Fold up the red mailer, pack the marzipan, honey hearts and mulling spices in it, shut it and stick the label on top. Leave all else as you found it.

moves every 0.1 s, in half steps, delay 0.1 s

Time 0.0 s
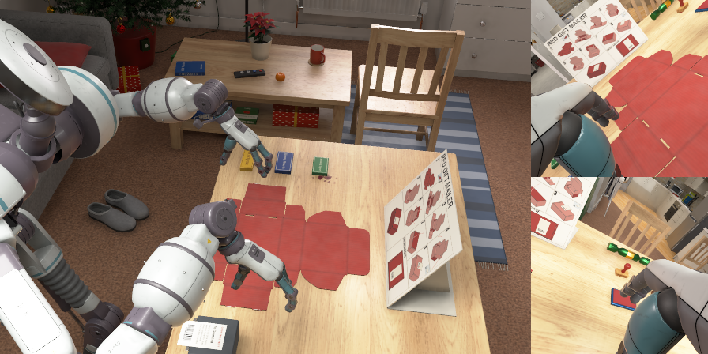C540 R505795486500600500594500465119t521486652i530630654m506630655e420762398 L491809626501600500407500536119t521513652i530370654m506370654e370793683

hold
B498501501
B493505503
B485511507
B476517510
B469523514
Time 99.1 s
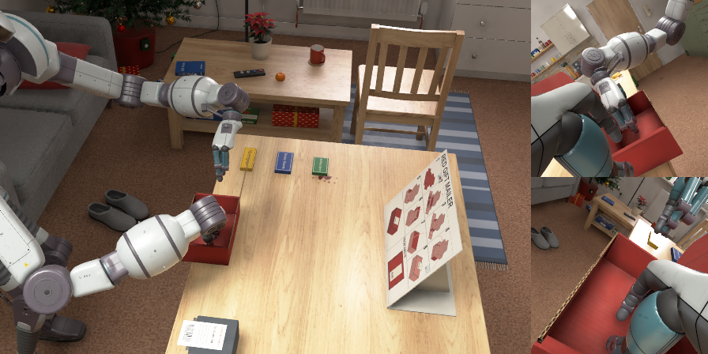C540 R467842575501600501513499599012t522536652i523582654m509554591e370809498 L473817627498592462506538592019t522469653i522414654m509445590e385802721

L527516550469488501500m500500502
L545514539470490503500m500500502
L576510516475494501500
L602504493477498501500
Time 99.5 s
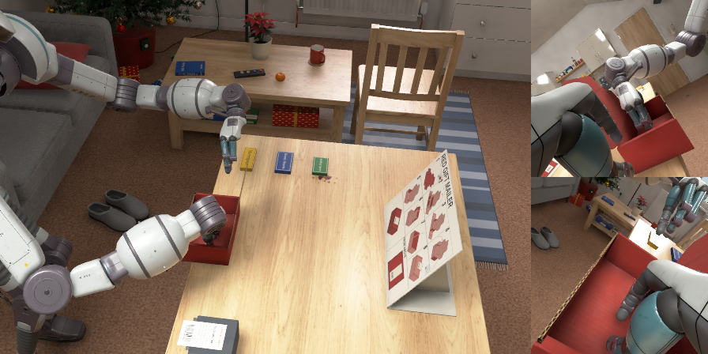C540 R467842575501600501513499599012t522536652i523582654m509554591e370809498 L479818636501582443499557582019t522469653i522414654m509446592e379807721

L611504483480500501500
L586504466483500501500
L542500438489500500500
L495498438496500499500e496516480
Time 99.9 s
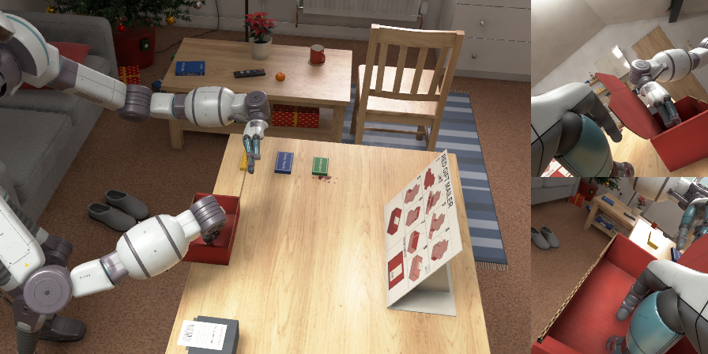C540 R467842575501600501513499599012t522536652i523582654m509554591e370809498 L498818633501572431498569572019t522469653i522414654m509446593e393806706

L465496473499498499500e465520520
L449496508500494500500
L443496515500492500500
L439498504500488500500
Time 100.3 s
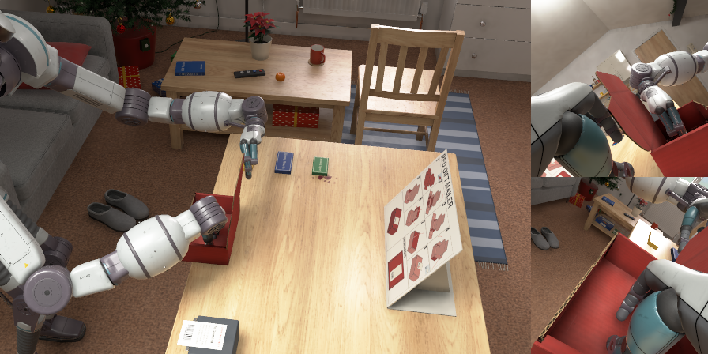C540 R467842575501600501513499599012t522536652i523582654m509554591e370809498 L493816627503571429498571571019t522469653i522414654m509446593e388809707

L440500491500484500500
L443500477500482500500
L450498462499480501500
L463496452499480501500i500499501
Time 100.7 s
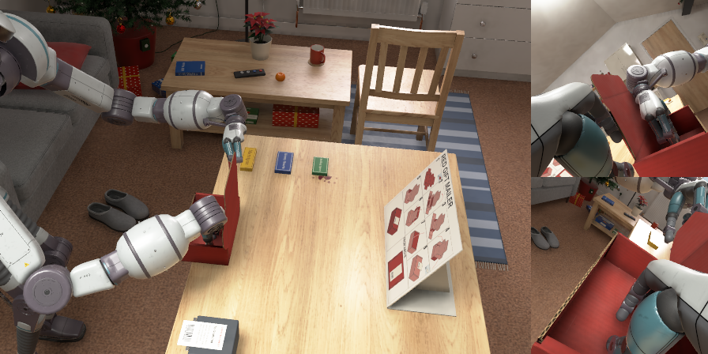C540 R467842575501600501513499599012t522536652i523582654m509554591e370809498 L481815626510571431490570570018t522469653i523415654m509446593e373816715

L475496441499480501500
L491496437499480499500e476516497
L503500435499480499500i500497500
L519504438500482500500
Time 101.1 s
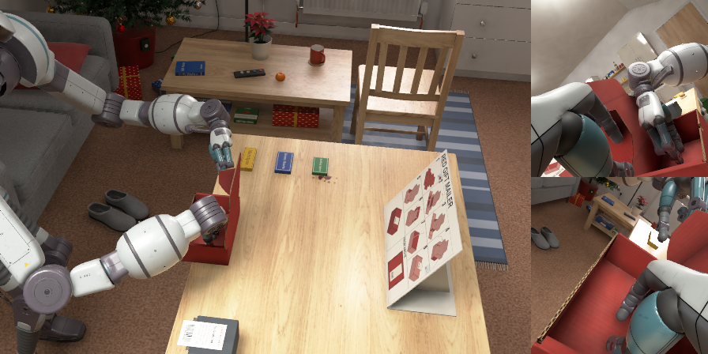C540 R467842575501600501513499599012t522536652i523582654m509554591e370809498 L475814616520571432480570568018t522469653i523416655m509446593e364820716

L532508442500486500500
L545512452500488500500i499496501
L552516461500490500500
L546514474500492500500
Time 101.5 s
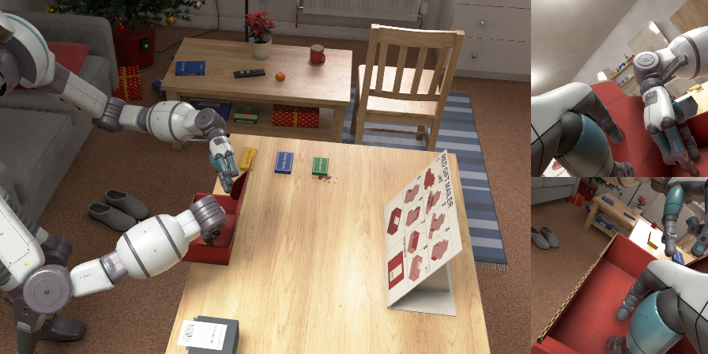C540 R467842575501600501513499599012t522536652i523582654m509554591e370809498 L480814605527571435473571566018t522469653i523416654m509445593e367822711

L528510485
hold
hold
L489502509500502500500
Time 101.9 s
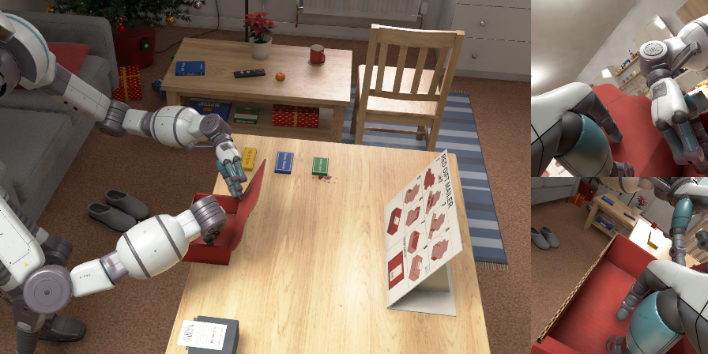C540 R467842575501600501513499599012t522536652i523582654m509554591e370809498 L486816602529571436471571564019t522469653i522414655m509445593e370822707

L460496526500508500500
L444494546500512500500
L449494564500512500500i500500499
L472498577500512503500i500501499
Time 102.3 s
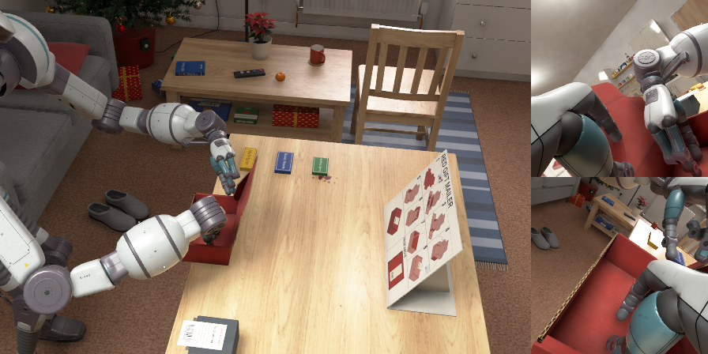C540 R467842575501600501513499599012t522536652i523582654m509554591e370809498 L479815606527571434474571566020t522469653i522413655m509445593e365822712

L498502585500512503500
L512504569499510501500i500501500
L513504536
hold
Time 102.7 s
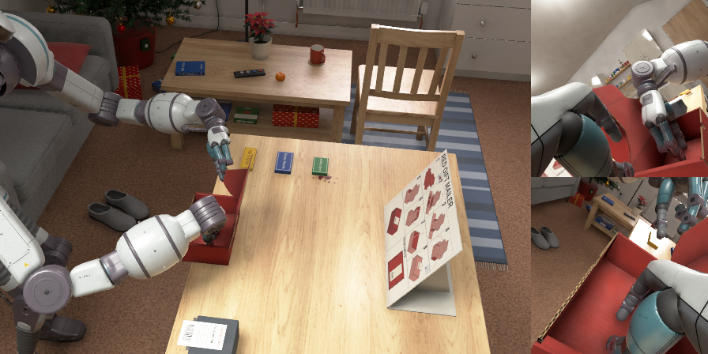C540 R467842575501600501513499599012t522536652i523582654m509554591e370809498 L475814621522570432479571567019t522469653i522414654m509445593e361820719

hold
hold
hold
L506506500
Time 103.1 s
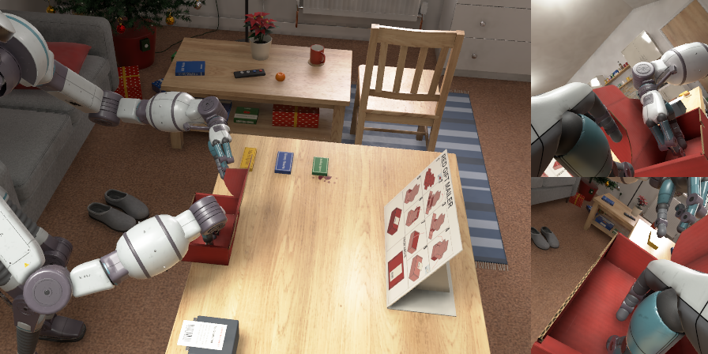C540 R467842575501600501513499599012t522536652i523582654m509554591e370809498 L475814623521570432479571567019t522469653i522414655m509445593e362819719

L506506500
hold
hold
R498490496m500500501 L470504494514496505500
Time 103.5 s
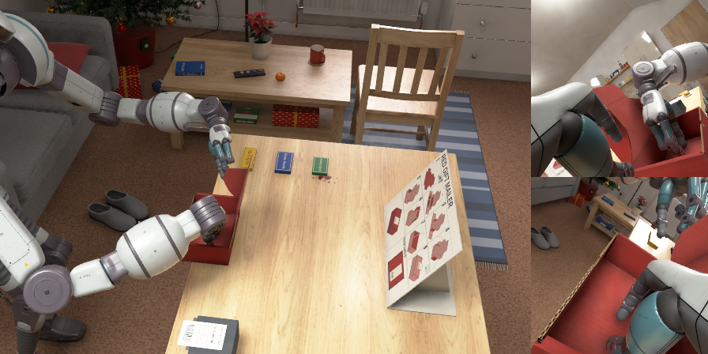C540 R467842575501600501513499599012t522536652i523582654m509554591e370809498 L476814623521570432479571567019t522469653i522414655m509445593e362819719

R497446494t499495501 L439502487527490509500e475456577
R498402493500500500500t500495500i500503500m500500501 L420498483534486513500e476440590
R494386486503500500500t500496500i500503500m500500501 L421496482533486514500
R488412454511500500500 L444502470532484516500
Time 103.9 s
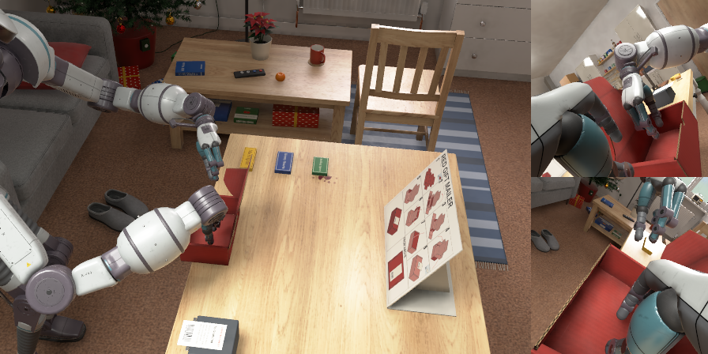C540 R466830574500600500513499599019t521530653i523585655m509554592e372806496 L465815621520582447470557577019t522469653i522414655m509445593e359813730

R486442418521498498500 L472506457529482516500
R483472389530498497500 L494508448528482517500
R483482380532500497500 L505506445528480517500
R490492387534504496500 L509506446528480517500
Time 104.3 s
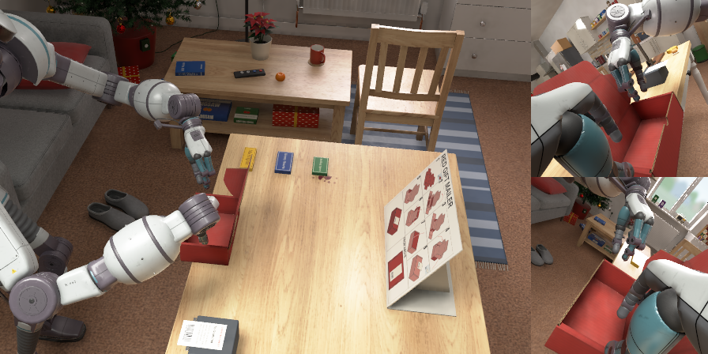C540 R464818558503599515512484598021t521529653i523587655m509554592e367803487 L459816613516593467455536581019t522469653i522414655m509445593e364807733

R500498397537508493500 L508506447528480517500
R512506410537510493500 L508508447528480517500
R519510414538512494500 L511508444529478516500
R522512420537514493500 L522512436527480515500
